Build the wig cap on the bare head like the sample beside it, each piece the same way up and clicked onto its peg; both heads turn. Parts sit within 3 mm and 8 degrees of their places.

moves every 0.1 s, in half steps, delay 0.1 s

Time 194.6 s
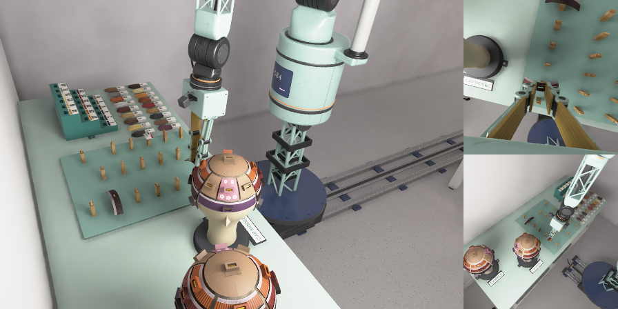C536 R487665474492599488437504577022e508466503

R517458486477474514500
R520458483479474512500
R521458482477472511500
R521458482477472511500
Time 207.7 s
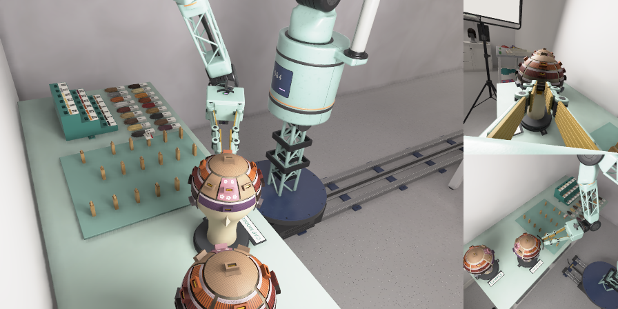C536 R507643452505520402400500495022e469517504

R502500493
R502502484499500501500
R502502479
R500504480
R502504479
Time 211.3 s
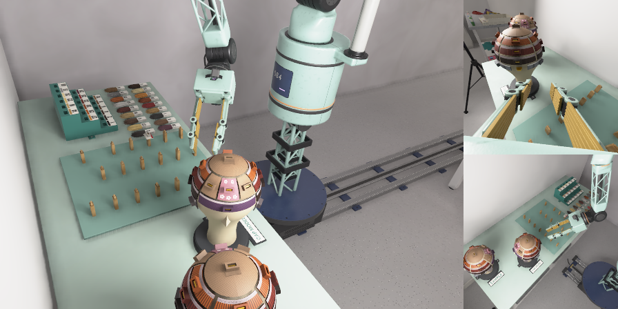C536 R489650468490558419402509519052e474485518

R447524557538522493500
R448524559538522493500
R445522559537522492500
R447520557537524492500
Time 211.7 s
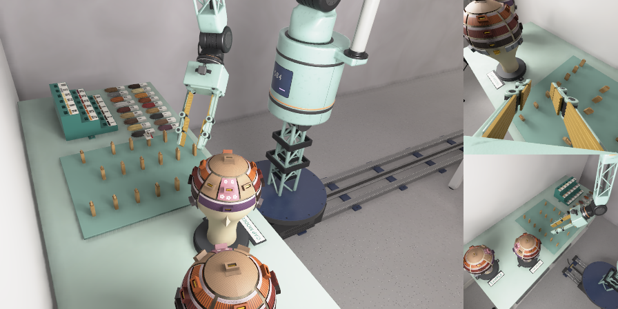C536 R478655481484576437407509535052e478473524

R448520559537524492500
R448520559535522493500
R447520560537522492500
R447518557535524491500
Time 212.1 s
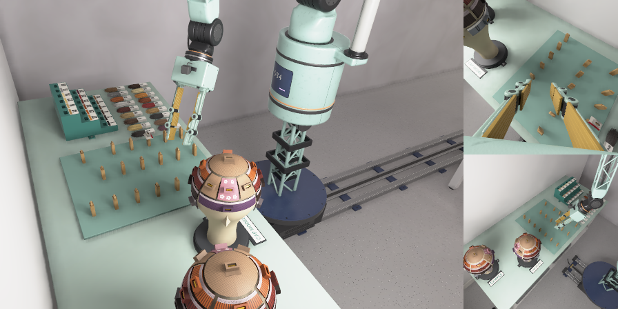C536 R467660493481589458413505550052e482466528

R448514559534524489500
R448514559533524488500
R450514554531522486500
R450512552531522483500
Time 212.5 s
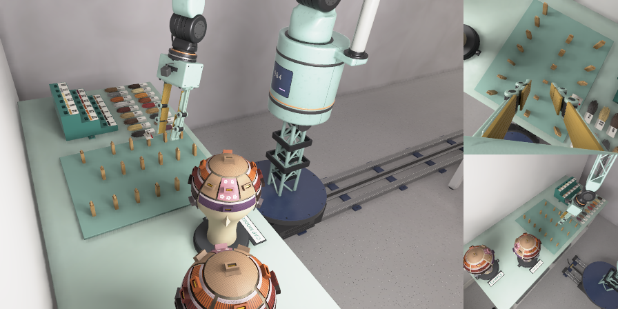C536 R457663506486597481423501564052e480464532

R448510553530522482500
R448506550527522479500
R443502544523524478500
R453508546522522476500
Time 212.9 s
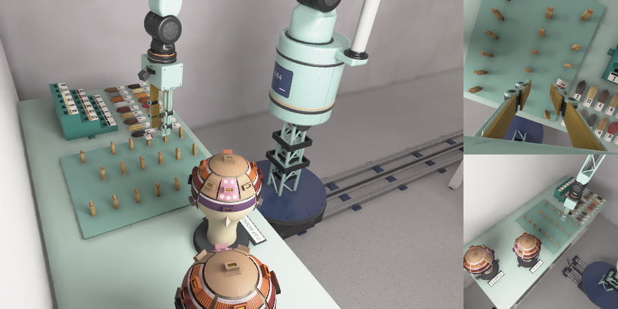C536 R446665517499600501434499575052e474469535

R461512543519520476500
R467512538517518475500
R474512528516516476500
R484518515512512483500
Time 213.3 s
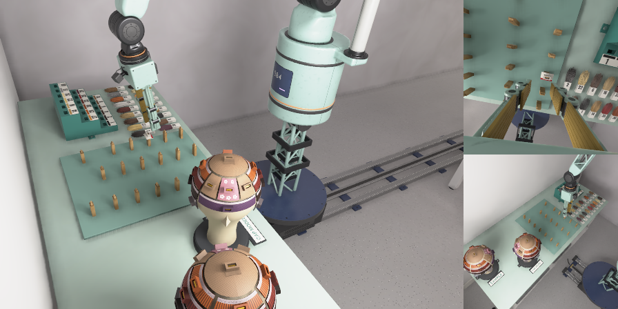C536 R438667526519597513445500584052e463479540

R493522507506508492500
R499516501501504496500
R499508501500500500500
R500500500
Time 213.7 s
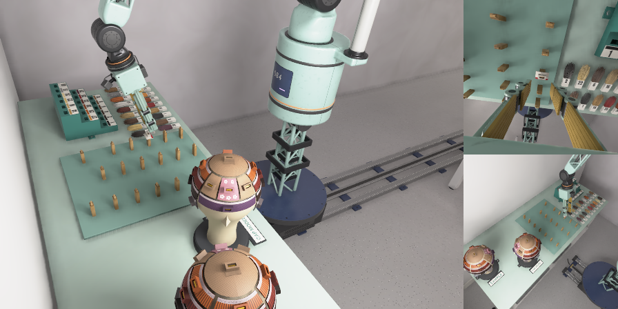C536 R437671527527595516450500586052e460485540

hold
hold
hold
R497518500
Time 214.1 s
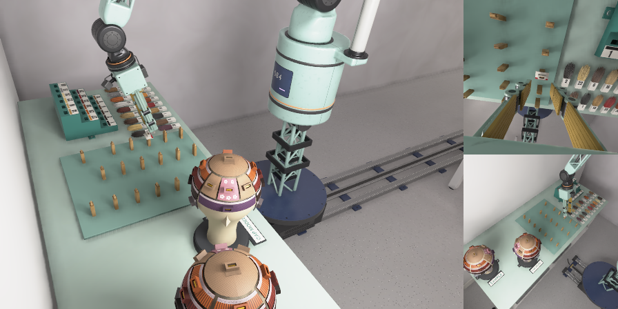C536 R437671527526595516449500586052e460484539

R497536500
R500540500
R501528501500500500460
R500516500500500500460
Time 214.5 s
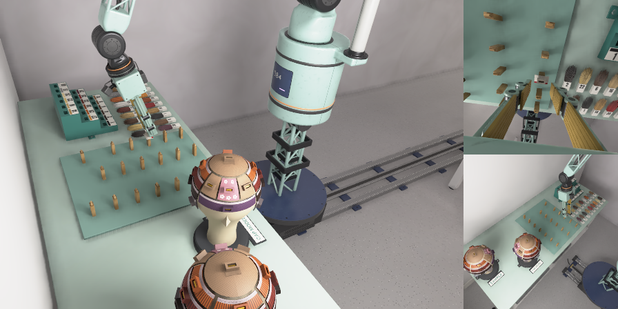C536 R437677527527595516449500586052e457490538

R500510500500500500460
R500504500499500501461
hold
hold
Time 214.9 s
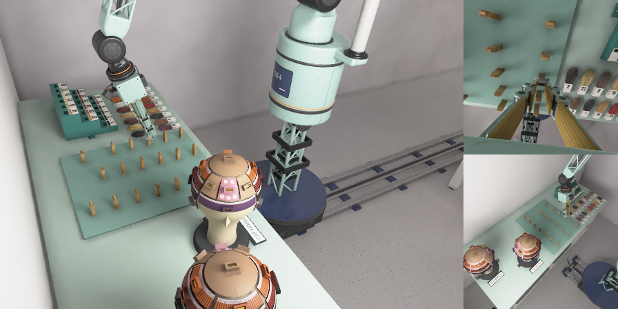C536 R437679527526595515449500586022e457491538

hold
hold
hold
R501482499
R503464497499498504500
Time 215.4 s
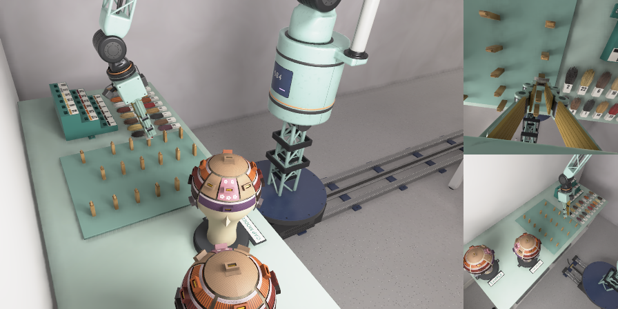C536 R437678527526595515449500586022e458490538

R511466492494490514500
R520480483490482521500
R530488474487478527500
R537488469484478527500
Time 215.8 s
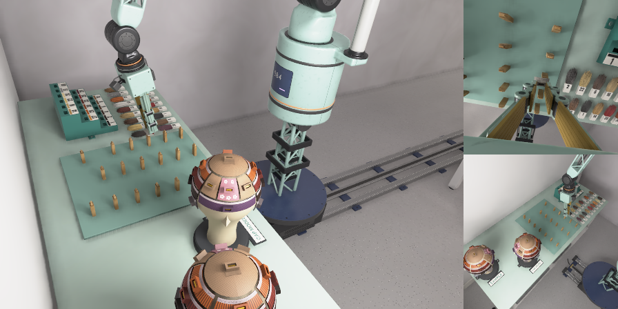C536 R441673524511599511440498580022e466478536

R541488465481478524500
R543488461480478522500
R544488460478478521500
R547488457476476518500
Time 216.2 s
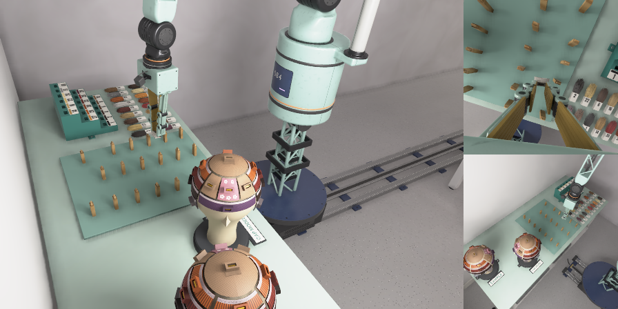C536 R450670515493600496428497569022e475470532

R550490457474476517500
R561496454473478515500
R553490451472478514500
R550488451469476511500
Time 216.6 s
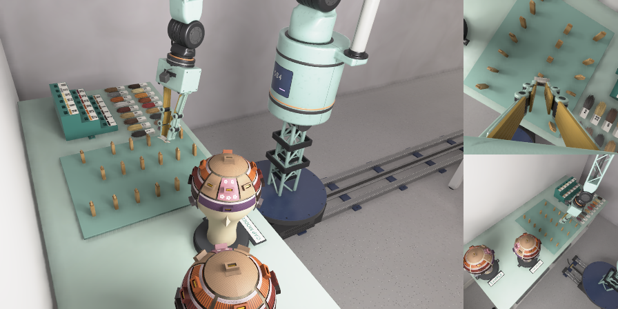C536 R460667506482596477418498557022e479468528

R552490447469476508500
R550488446467476507500
R550488446465478507500
R549488447465478507500
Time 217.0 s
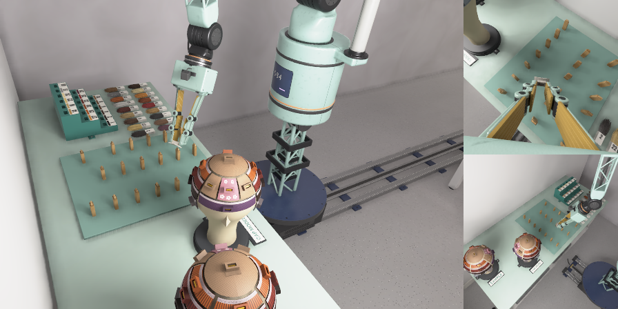C536 R472664494481587454409503542022e478473525

R549488444463476505500
R547490445463476505500
R547490445463478505500
R546490444462480507500
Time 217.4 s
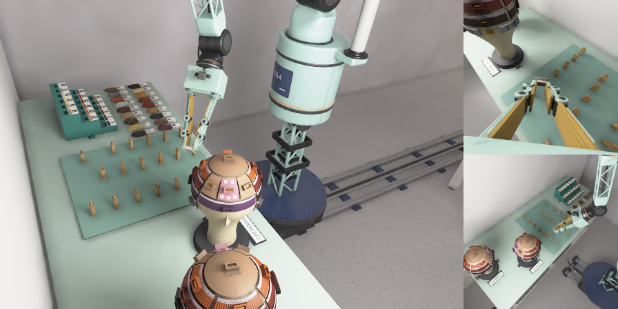C536 R483661482486573433404506527022e472485521

R547492445462480507500
R546492447460480505500
R546494447460480505500
R546494450460480508500
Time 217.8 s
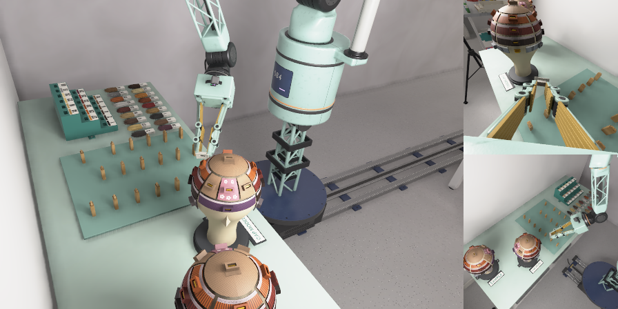C536 R494658470494554416401507512022e466502515

R543496453460482508500
R540496452460484508500
R537496455460486508500
R533496459463488508500
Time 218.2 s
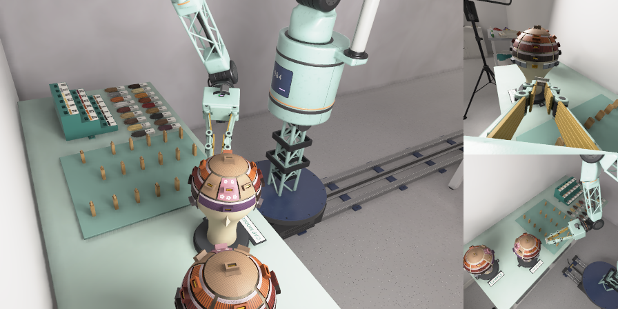C536 R504655460502530405400503499022e463523508

R519498462473492507500
R506502463484496504500
R502502476
hold
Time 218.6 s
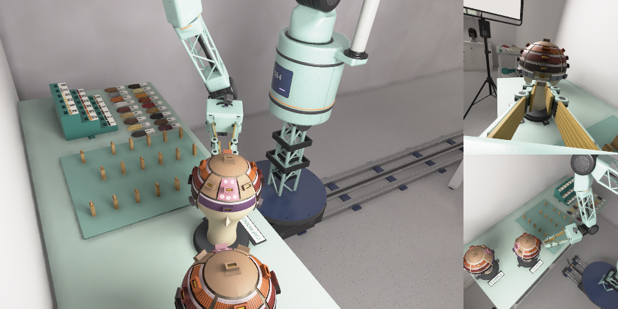C536 R507655453506517402400500494022e465533503

R497502500
hold
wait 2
R500500492
R500498483
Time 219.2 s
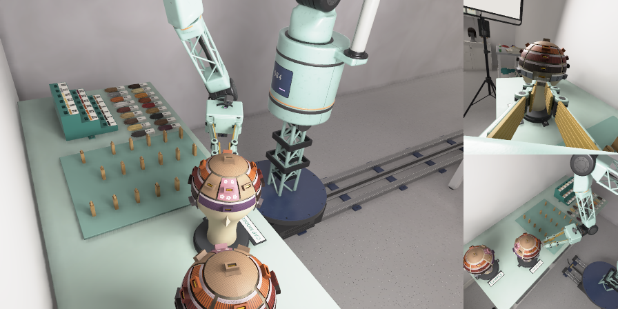C536 R507655453505518402400500495022e466533502

R500496480
R500496480
R502498479
R502500476
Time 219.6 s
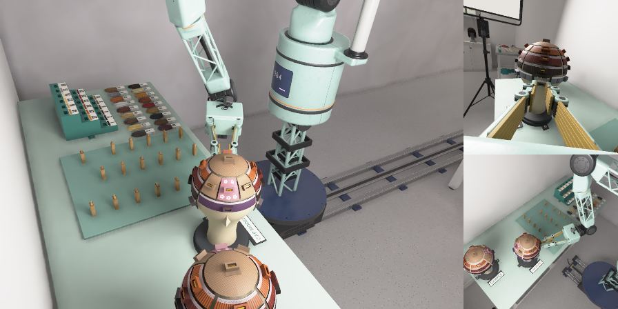C536 R507654448505518402400500495022e469530499

R500500475
R500502469
R499502467
hold
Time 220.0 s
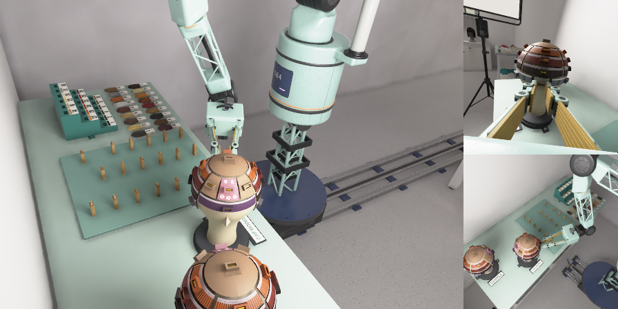C536 R507654447505517402400500495022e470530498

hold
R499502487
R499502501
R499502504
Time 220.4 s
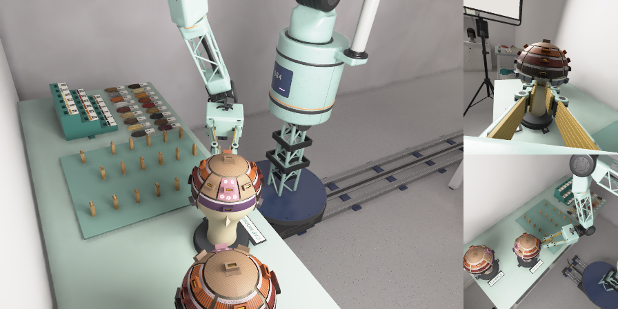C536 R507654447505517402400500495022e470530498

hold
hold
R500502500500500500516
R500502500
hold
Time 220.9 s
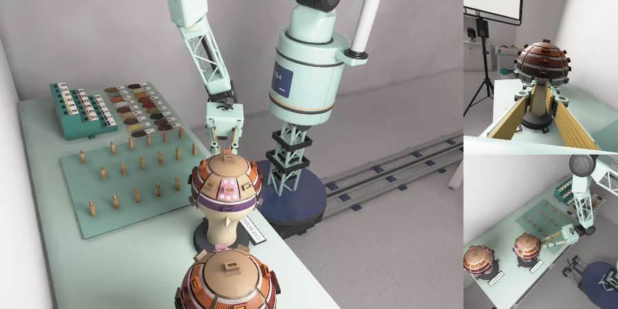C536 R507654447505517402400500495025e470531498

R501500499
hold
hold
hold
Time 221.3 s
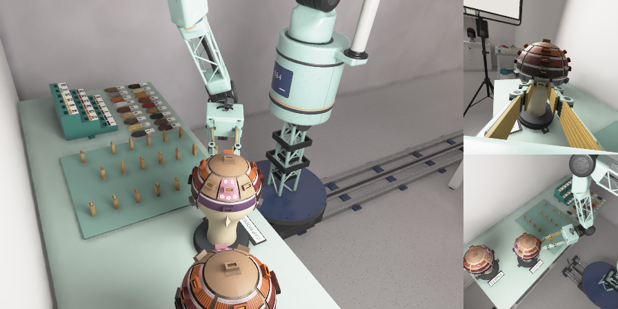C536 R507654447505517402400500495038e470530498

hold
R498500510
R498502521500500500514
R498504538
R498502549500498500540
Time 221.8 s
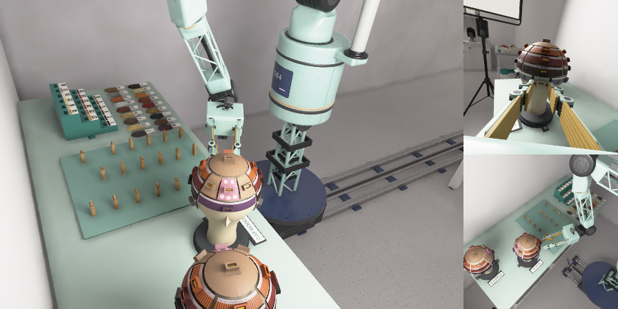C536 R507654450505518402400499495044e467532501

R496494565500498500540
R495488572500498500535
R495486566
R498484552499498499500
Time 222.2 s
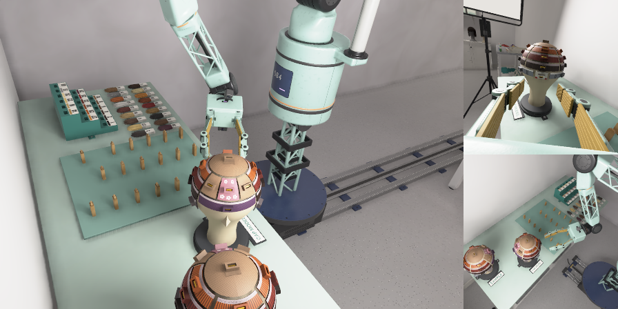C536 R506653464504518402400499496100e456534514

R500488534
R498494518
R498500507
hold
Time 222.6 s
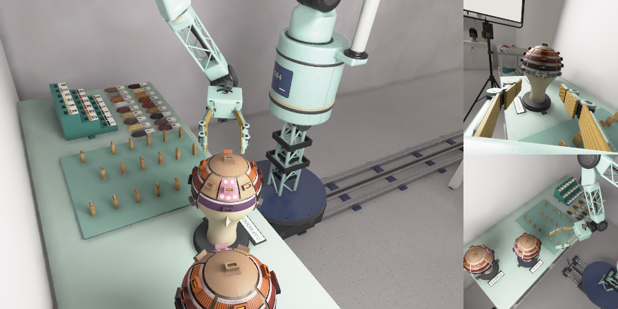C536 R506651471505518402400500495100e451534520

hold
hold
hold
hold
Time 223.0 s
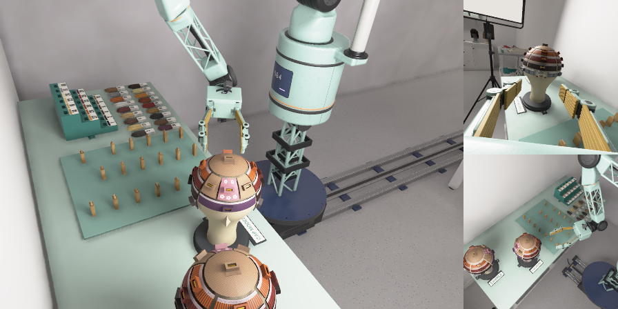C536 R506651471505518402400500495100e451534520

hold
hold
hold
hold
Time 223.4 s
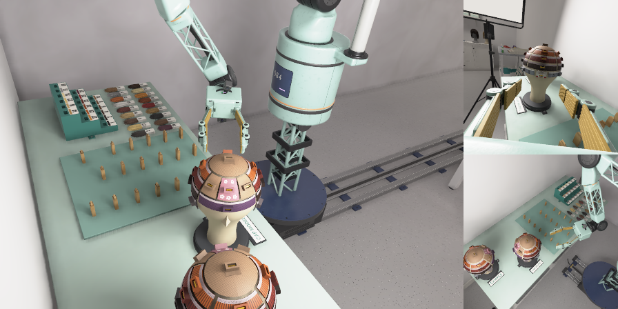C536 R506651471505518402400500495100e451534520

done
